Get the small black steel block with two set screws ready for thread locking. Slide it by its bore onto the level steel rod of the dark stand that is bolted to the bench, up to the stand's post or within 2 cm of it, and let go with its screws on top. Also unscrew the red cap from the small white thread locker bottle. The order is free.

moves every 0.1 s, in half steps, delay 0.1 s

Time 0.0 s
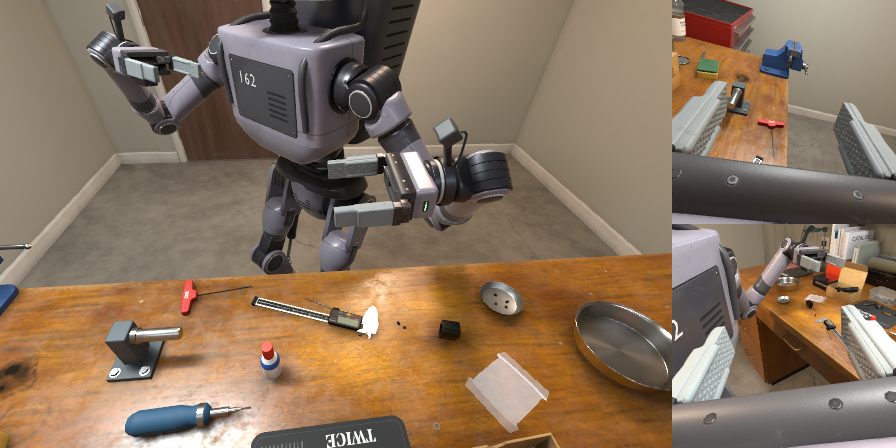C541 R420547423588507453454485412094e366599494 L499563342401507492491493599094e564610396

hold
R500504492504502502500 L499506493500500497500
R502512476514508503494 L495516483499502496494
R502518462524512508500 L491534467497506491500
R504522452528516509491 L487552449498508486489
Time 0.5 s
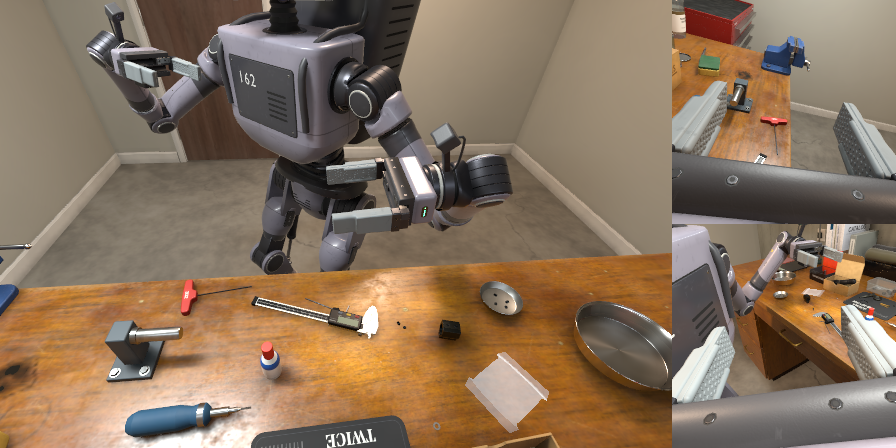C541 R421548420586512450451490413094e365598493 L499565340401509493492494599094e564610395

R504524449531516509500 L485564435496508482500
R504526449532516511497 L482568432498510480494
R503526451532518511500 L482570429496510479500
R503526451532518511497 L482572429496508479497
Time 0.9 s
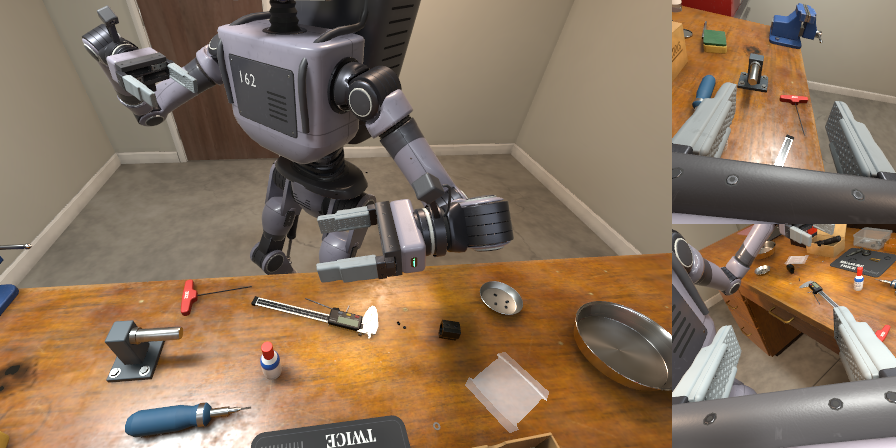C541 R421553409579530446442505419082e361590488 L495578327402522500499496600079e564605387

R503526451532518511500 L483574430496508479500
R503524451529518511497 L485574432496510479500
R503524451529520511500 L488570437496510482500
R503526451529520511500 L489562447496508484500
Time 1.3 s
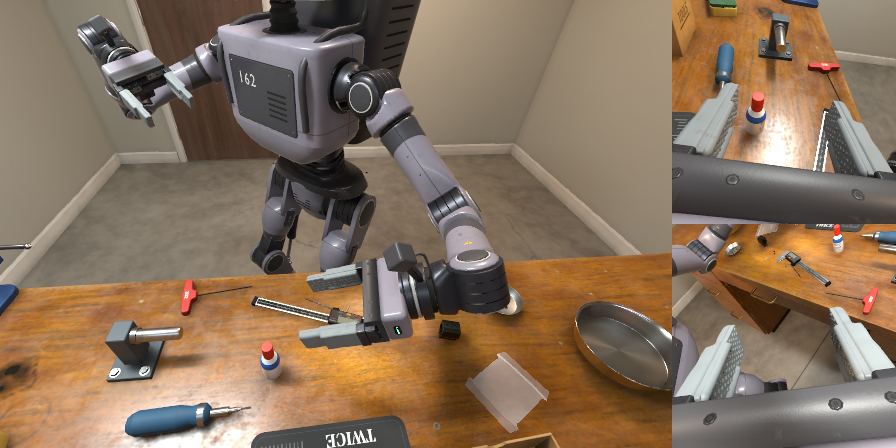C541 R422559399569547445431518430076e359581479 L491594312407536506506499600076e562598376

R503526451528522509500 L491550462496504487500
R503524451525524509495 L495534474497502491500
R503522451524526511500 L496518487500502494500
R503522451522528512500 L497506494
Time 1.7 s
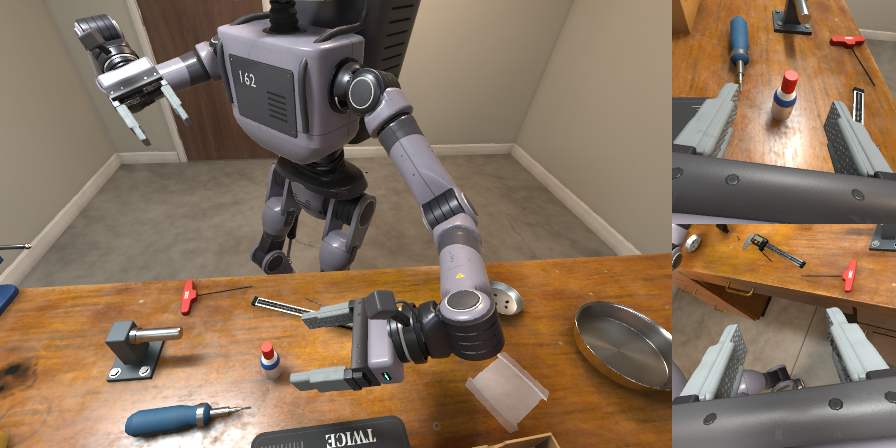C541 R422564388556563446419526447071e361573469 L490603305410543509510500600076e557594369

R501524452522528512500
R501524452524528511496
R501522452524528511500
R501522452522528512500
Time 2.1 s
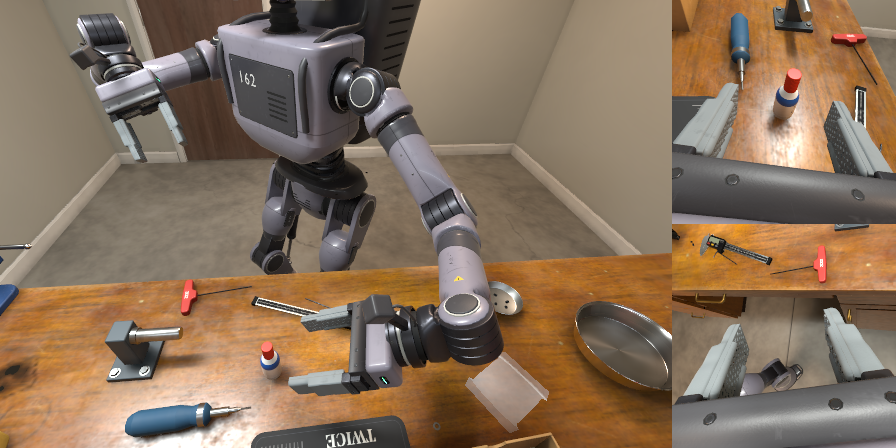C541 R422569378540576449409527469067e365565459 L489604305411544509510500599076e556594368

R500522453521528510500
R500522453519528512500
R501522452519530512500
R503522451518532513497
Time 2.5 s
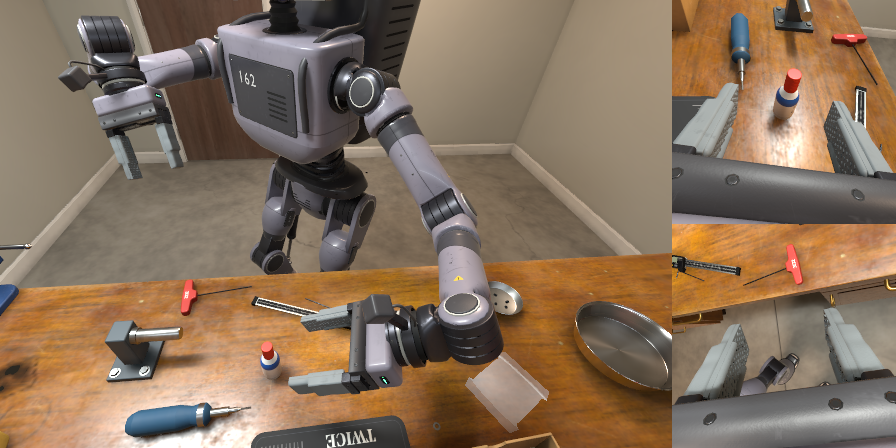C541 R422574368523586455403522493067e373558449 L489604305411544509510500599076e556594368

R501522452515532513500
R501520452514532512500
R500518459511528512500
R499514467510522510500
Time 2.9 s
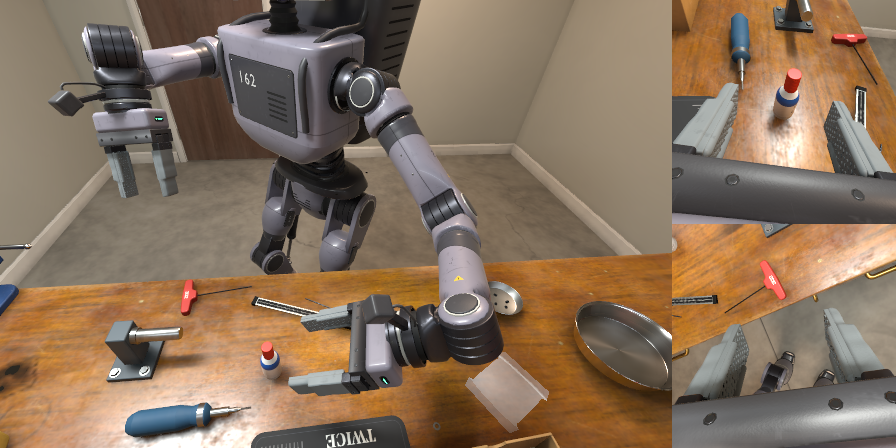C541 R423578358506593463403514517066e385552439 L489604305411544509510500599076e556594368

R499508479504514507500
R500504492503506503500
hold
hold
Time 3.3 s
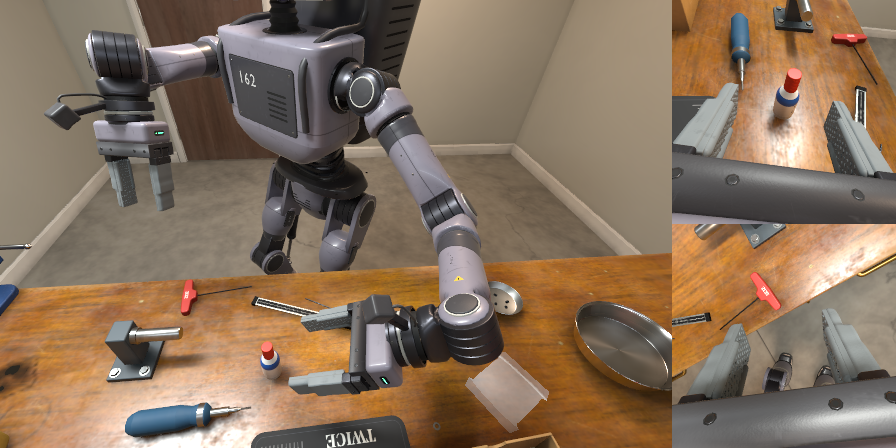C541 R422580355499594466404509526064e392549435 L489604305411544509510500599076e556594368

hold
hold
L489514503500500506496
L476528506500500514490
L463544510502500523500
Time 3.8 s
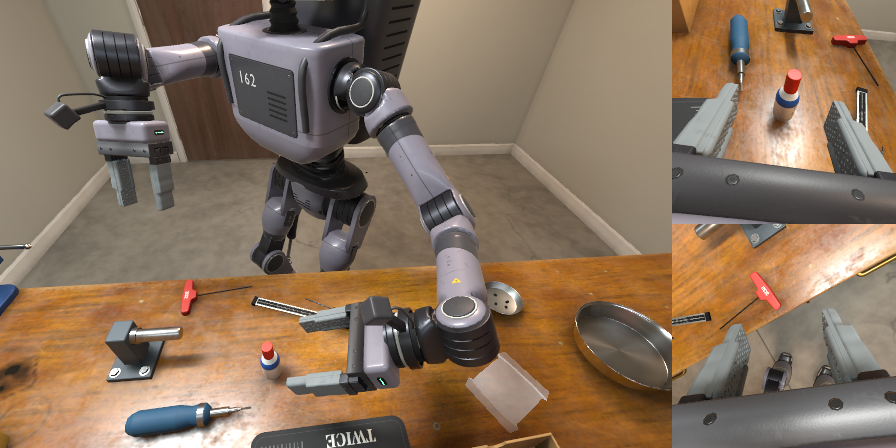C541 R422580355500594466404509526064e392549435 L488605305409541509510500599076e556595368

L453550511502500526500
L450546511502500520500
L453536509501500510500
L462522506501500504500e472520505
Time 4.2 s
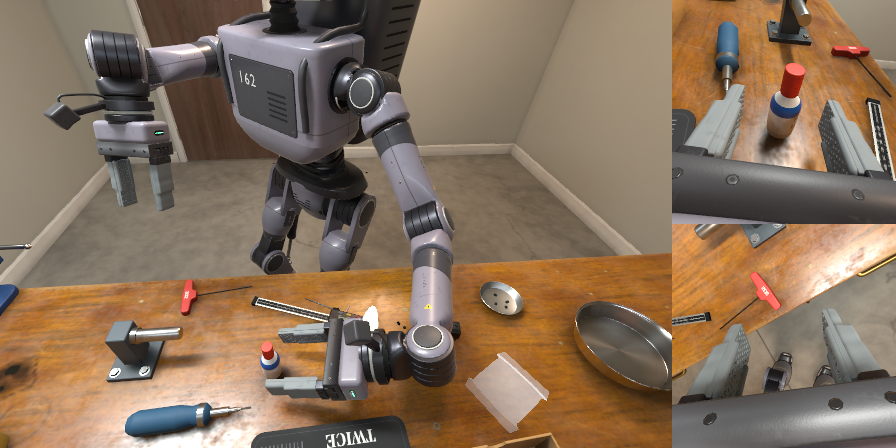C541 R422580355500594466404509526064e392549435 L479615308404527510510500599066e549603372

L472516502
L486506500
hold
L500500500
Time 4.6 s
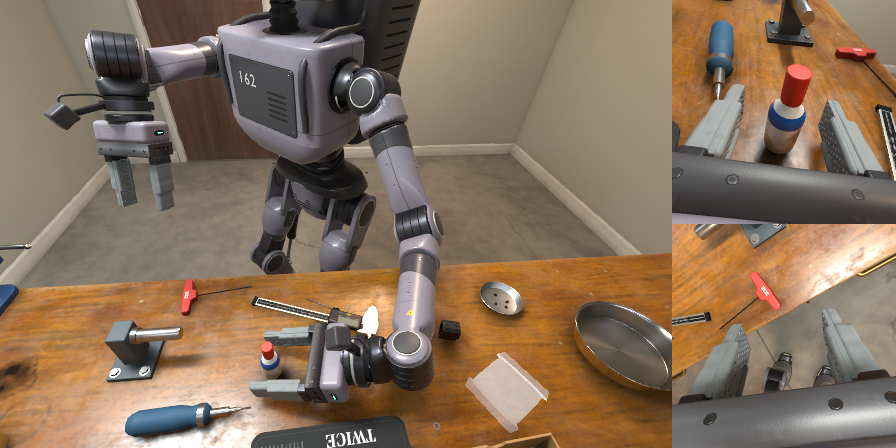C541 R422580355500594466404509526064e392549435 L474617308404526510510500599066e545606372

L500500500500500500460
L500500500500500500460
L500500500500500500460
L500500500500500500460
L500500500500500500470
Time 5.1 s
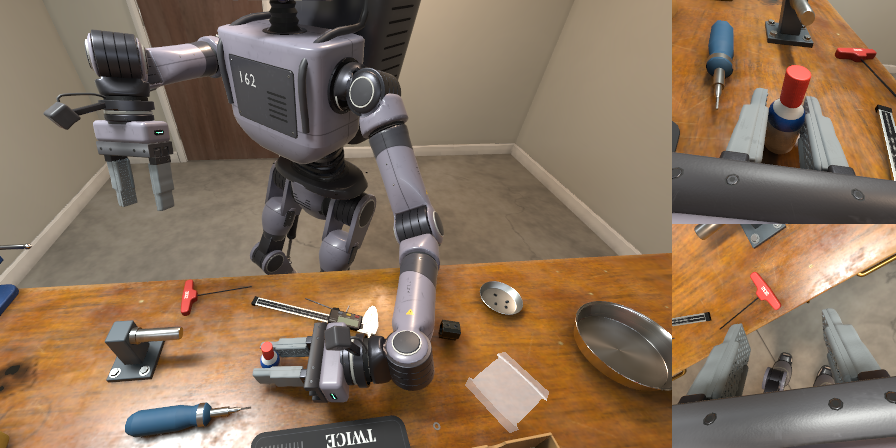C541 R422580355500594466404509526064e392549435 L474617308404526510510500599027e545606372

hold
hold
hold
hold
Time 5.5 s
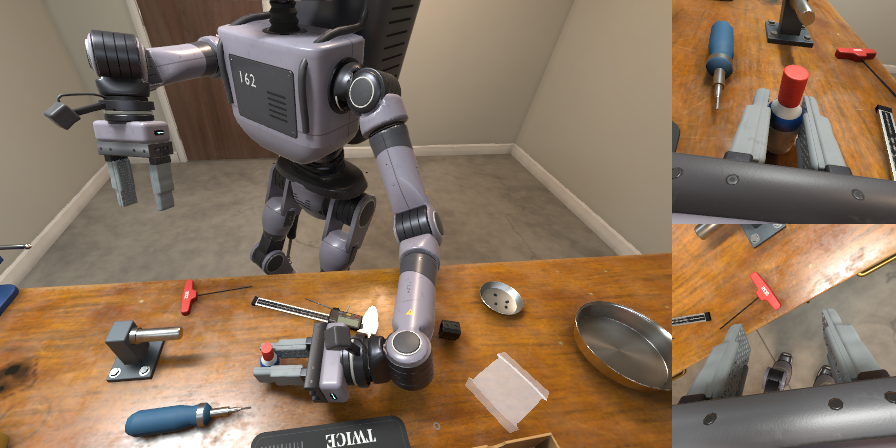C541 R422580355500594466404509526064e392549435 L474617308404526510510500599026e545606372

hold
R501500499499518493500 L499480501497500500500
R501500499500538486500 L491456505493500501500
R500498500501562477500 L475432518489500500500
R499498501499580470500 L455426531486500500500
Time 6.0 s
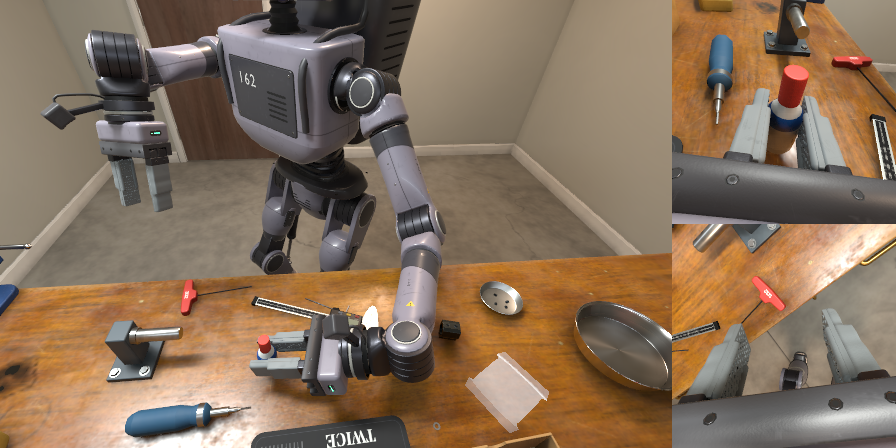C541 R423580355500594466411515543064e392549435 L472612309404526509510503599027e546606372

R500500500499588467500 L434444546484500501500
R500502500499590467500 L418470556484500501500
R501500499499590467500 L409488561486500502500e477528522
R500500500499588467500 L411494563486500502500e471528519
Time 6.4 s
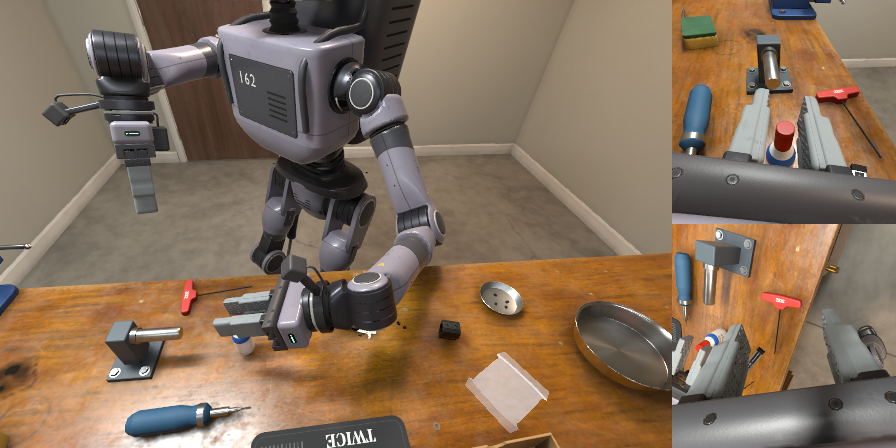C541 R423580355499594466458531586064e393551435 L458602319404527506510514598028e546607374

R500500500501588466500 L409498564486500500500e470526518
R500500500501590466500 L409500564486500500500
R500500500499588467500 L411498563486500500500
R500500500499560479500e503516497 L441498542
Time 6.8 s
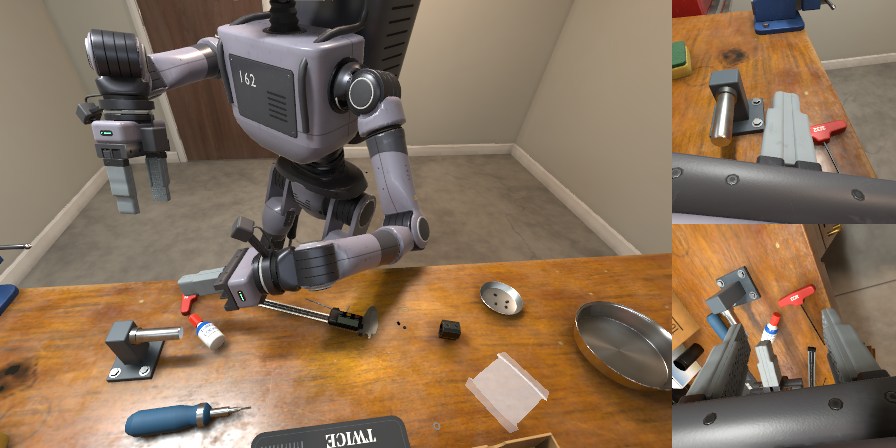C541 R423580355499594466525533591064e394553434 L439601333404527503510524597000e540612378

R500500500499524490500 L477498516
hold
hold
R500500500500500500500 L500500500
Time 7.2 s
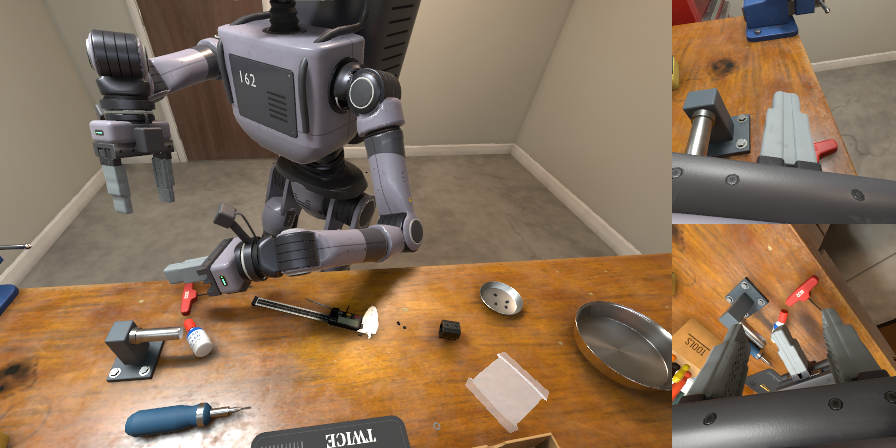C541 R423580355500594466544531584064e394555434 L434601337404527503510526596000e537614378

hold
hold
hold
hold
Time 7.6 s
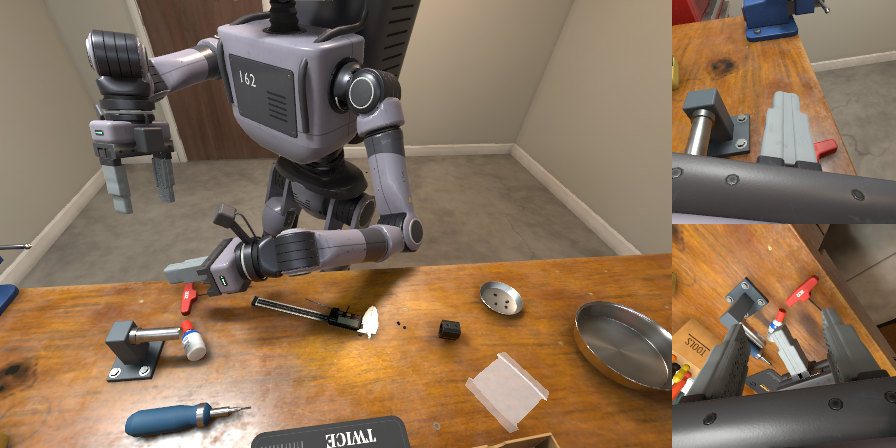C541 R423580355500594466544531584064e394555434 L434601337404527503510526596000e537614378

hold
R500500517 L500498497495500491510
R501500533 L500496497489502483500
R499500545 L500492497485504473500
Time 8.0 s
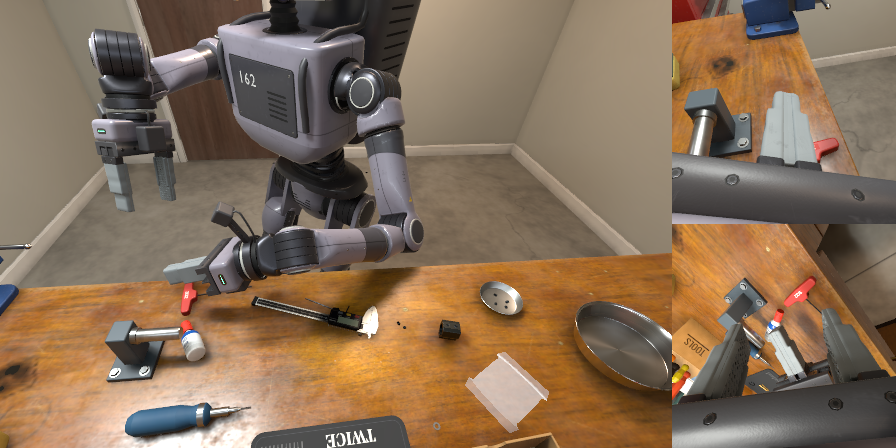C541 R423580357499594465544531584064e393555434 L434601336405531502511528595000e537613377

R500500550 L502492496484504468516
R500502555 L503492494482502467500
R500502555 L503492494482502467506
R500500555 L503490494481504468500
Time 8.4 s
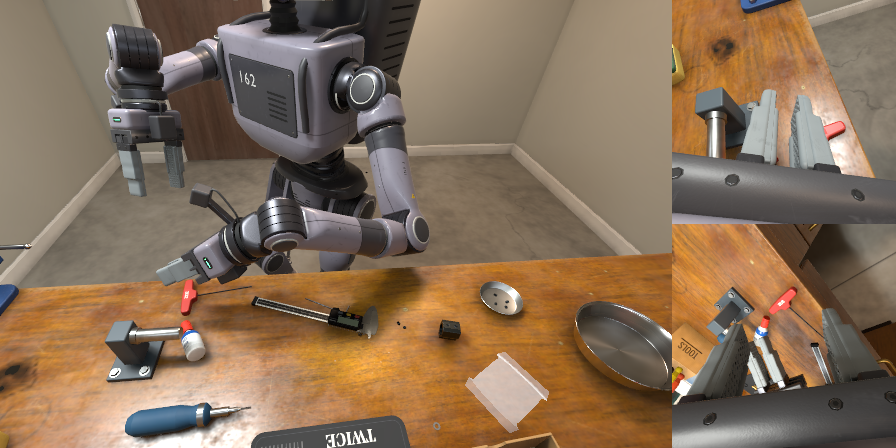C541 R423580367499594465544532584064e386559438 L434599336414551499521536591022e536606369

R500500552 L503492494482504470506
R500500552 L503494494484504468500
R500500552 L503496494485504467506
R500500547e478502518 L502502493485506467500
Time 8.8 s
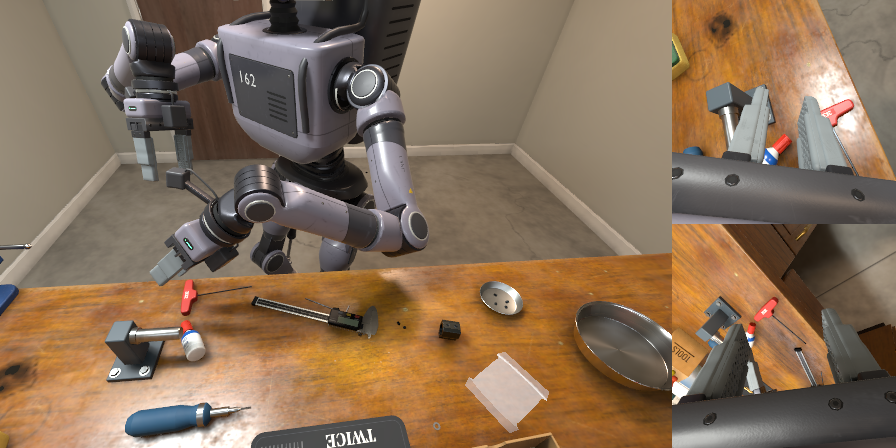C541 R423580378499594465544532584064e380562443 L435598334428569494532542585034e532598361

R499502537e475488518 L502506493485508467506e461470476
R499502520e486488511 L502512493487508466500
Re491492505 L502516493490508466505
L500516492490510466500
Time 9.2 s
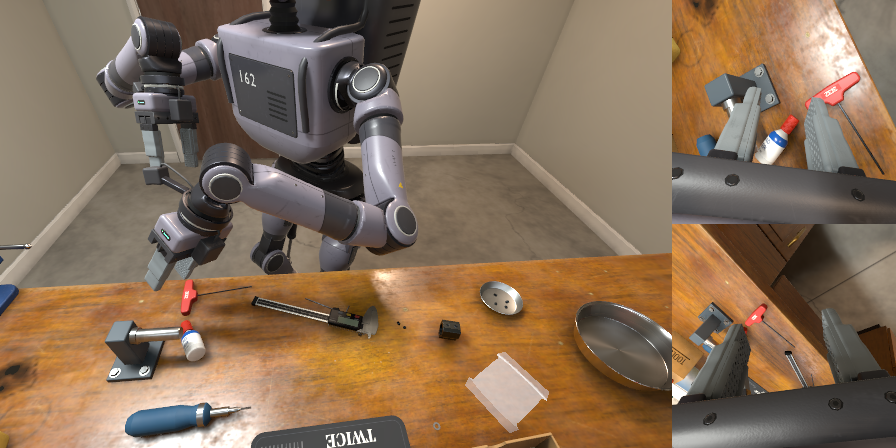C541 R423580385499594465544532584064e376561446 L435599333446584489547540578045e525591356

L502516493490510466504
L502512493490510466500
L502516493490510466500
L502516493492510466500
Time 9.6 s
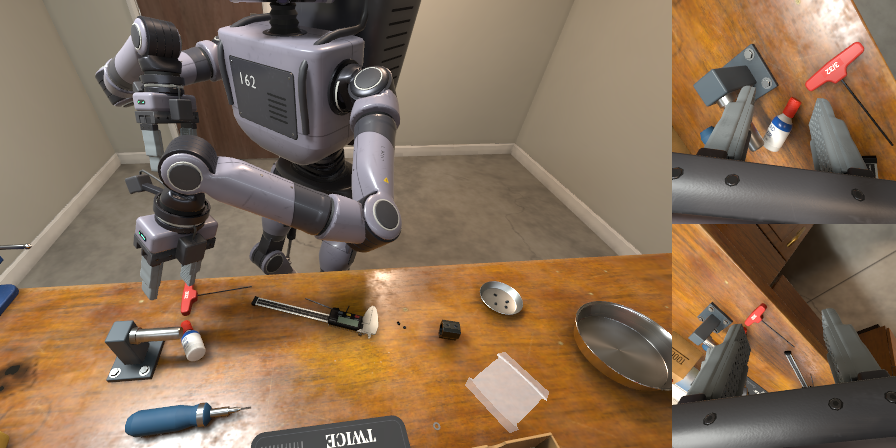C541 R423580385499594465544531584064e375560446 L435603331467593486562533571049e516586353

L500516494495512466500e461464493
L500514494497512465500e462456492
L502512493497512465500e463454493
L503512494495512466500e462458495
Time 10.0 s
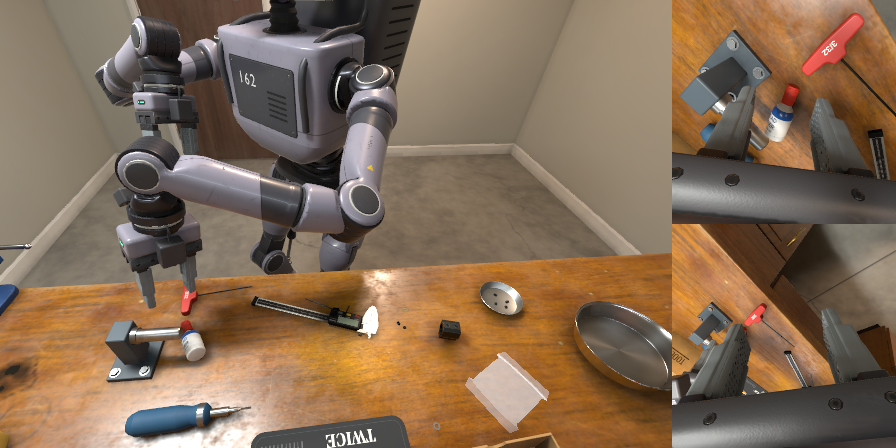C541 R423580385499594465544531584064e375560447 L435606330490598483574518564049e508579352

L502510493497512467500e462458498
L500510494498510472500e467464501
L502506496498506477500e473466501
hold
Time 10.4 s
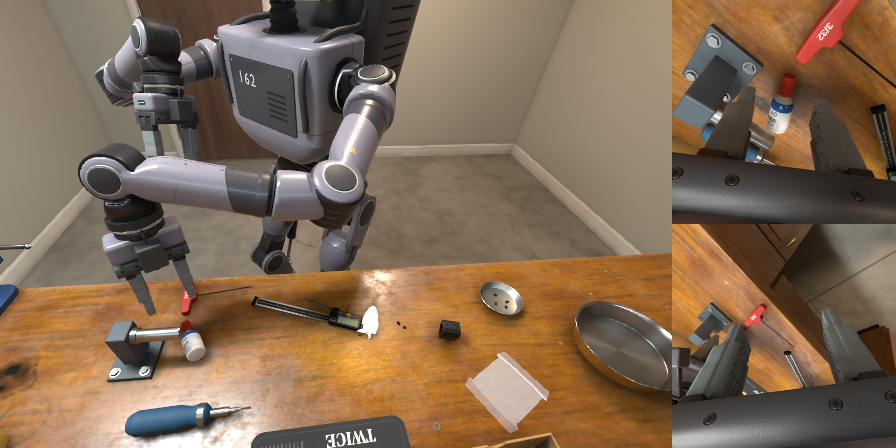C541 R423580385499594465544531584064e375560447 L436608328511598481581502558049e500570351

L501500499
hold
hold
L501518499500500500491e507500499
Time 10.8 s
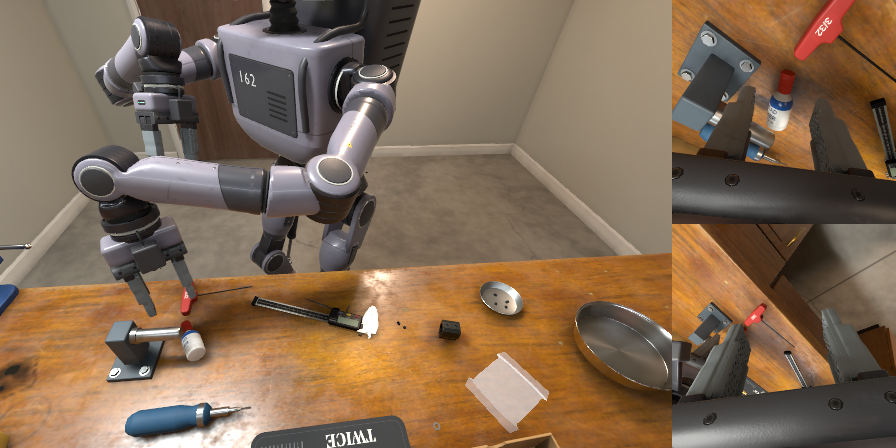C541 R423580385499594465544531584064e375560447 L436608328514597480582500558049e498568351

L506534494500500500483e510498496
L509546492
L509546492500500500482
L507542493
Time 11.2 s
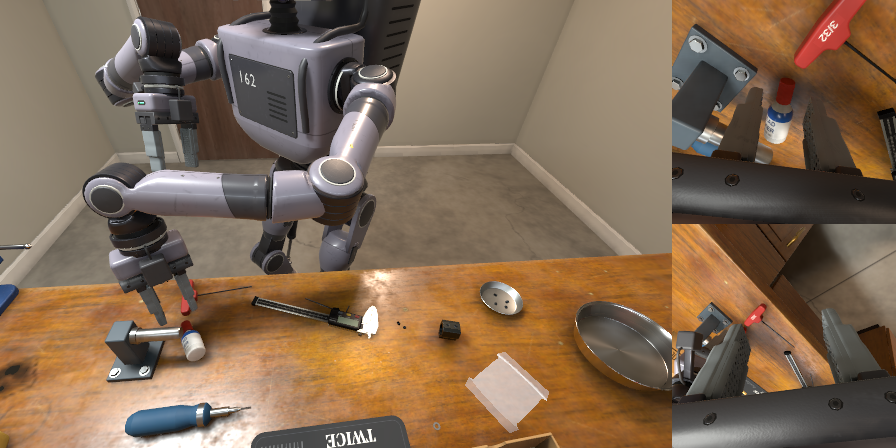C541 R423580385499594465544531584064e375560447 L437616327514597480582500558031e500568351

L504532493
L503526494
L503522494
L502514496
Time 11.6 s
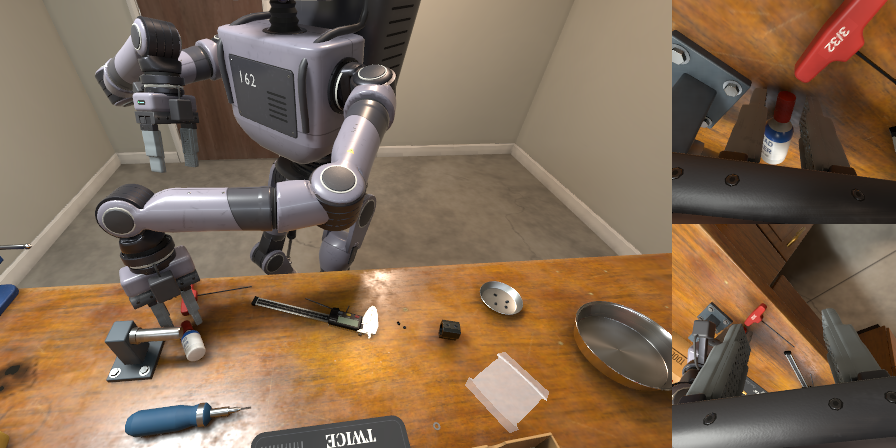C541 R423580385499594465544531584064e375560447 L438622326514597480582500558031e501571351

hold
hold
L501500501500500500469
hold
L500500500
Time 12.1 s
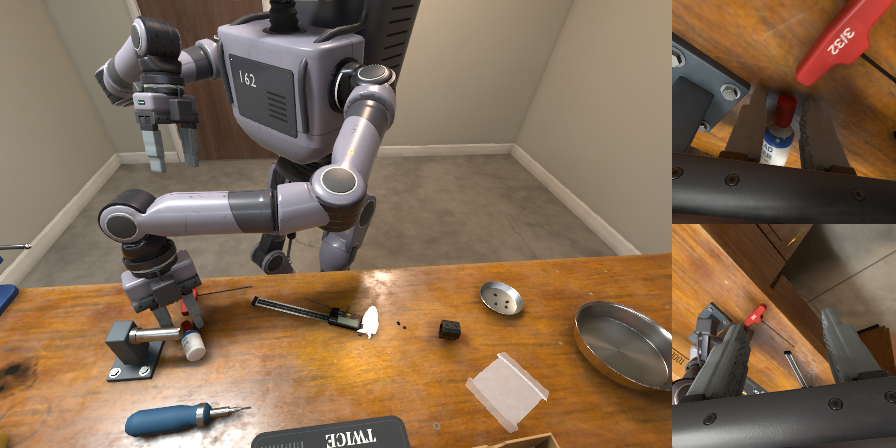C541 R423580385499594465544531584064e375560447 L439624325514597480582500558031e501572351

hold
hold
hold
hold
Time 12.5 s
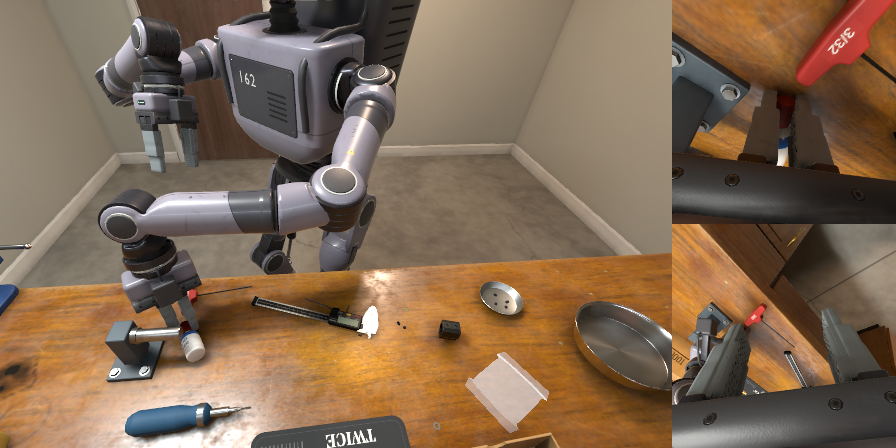C541 R423580385499594465544531584064e375560447 L439624325514597480582500558015e501572351

hold
L500498500500500500510
L500498500500500500509
hold
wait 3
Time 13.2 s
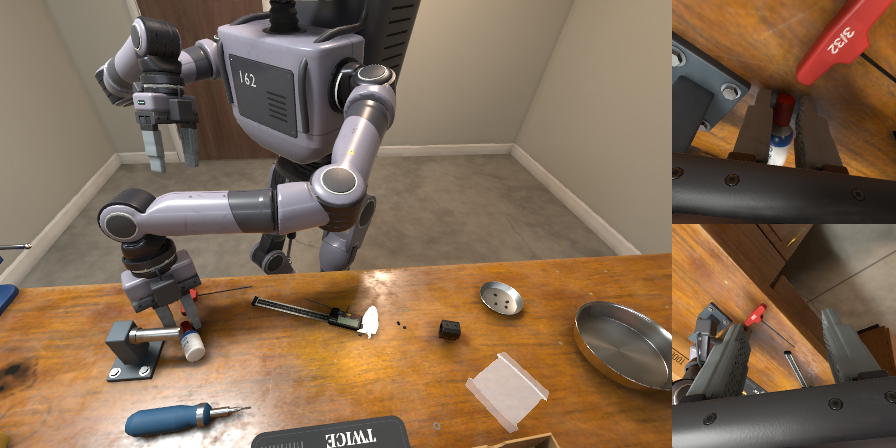C541 R423580385499594465544531584064e375560447 L439623325514597480582500558024e501572351

L500504500503502503500
L501506499508502506500
L503506497508502506477
hold
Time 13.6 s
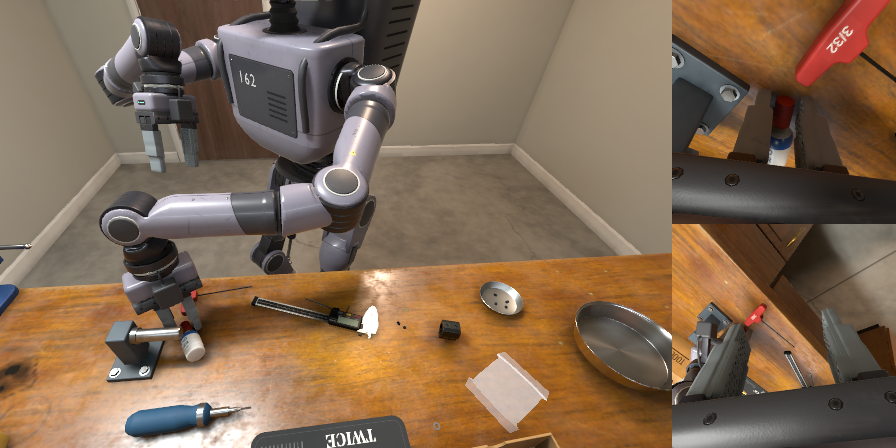C541 R423580385499594465544531584064e375560447 L439624325511598484582500557024e502572351

hold
hold
L500500500501500501500
hold
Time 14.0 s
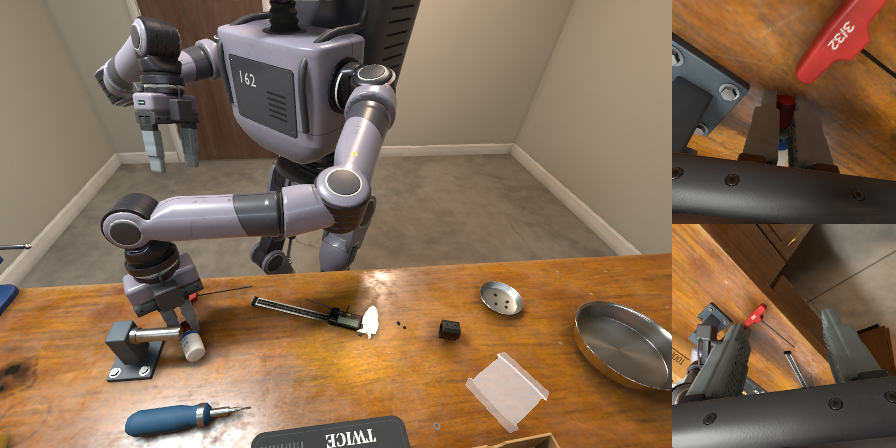C541 R423580385499594465544531584064e375560447 L439624325511598485583500556015e503572351

hold
hold
L517492506
L536484512
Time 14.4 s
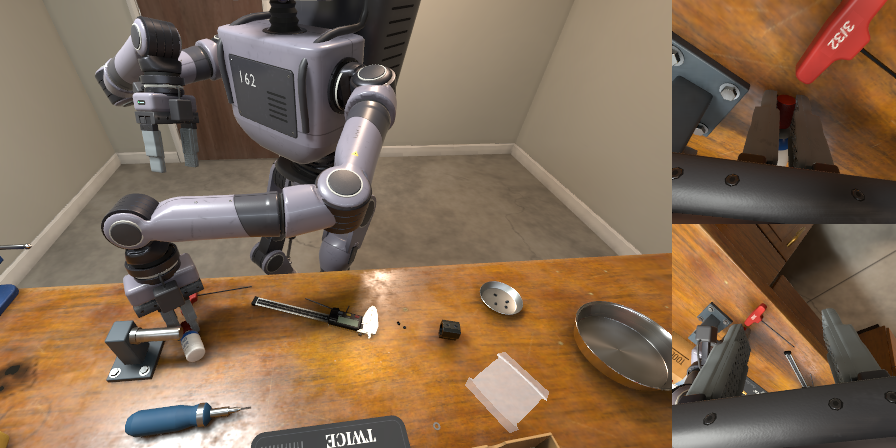C541 R423580385499594465544531584064e375560447 L439624325510598485583500556015e503572351

L548478513504498507500
L548474510508494514500
L538470500515490522500
L526468492518488527500
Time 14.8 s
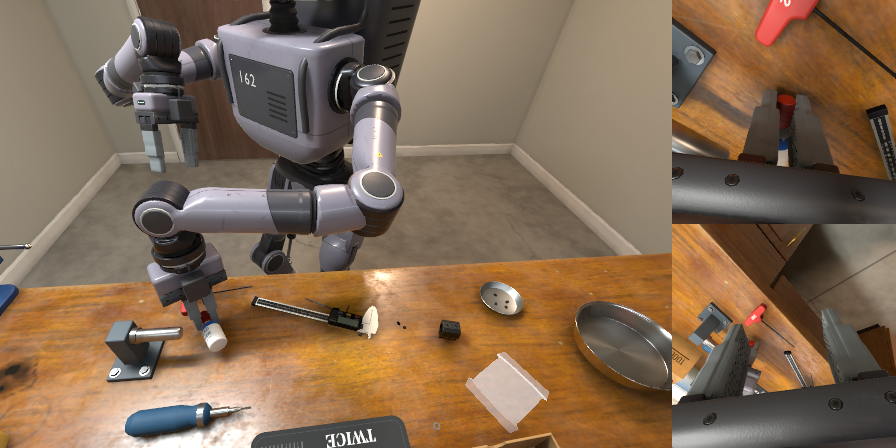C541 R423580385499594465544531584064e375560447 L448619327503599489581504559015e515572349

L519466488518488530500
L519466488518486530500
L520470486519486532500
L520474486519488532500
